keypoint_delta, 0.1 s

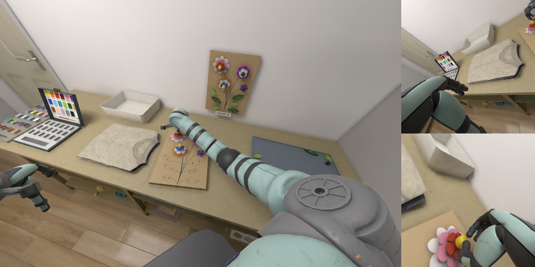R -108 544 567, -1 100 2, -15 -2 99, 2, tips 14 29 88, 15 49 90, 5 37 62. L -368 354 144, 0 100 0, 50 0 -87, 81, tips 13 10 103, 18 -89 104, 3 -90 105. Base. Head -30 40. Camera 607, 3 70 71, 100 -5 0

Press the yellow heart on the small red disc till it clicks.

R499521500502499501504500492t503513495i503485494m500500497 L499500503501501499501501499 B500500500
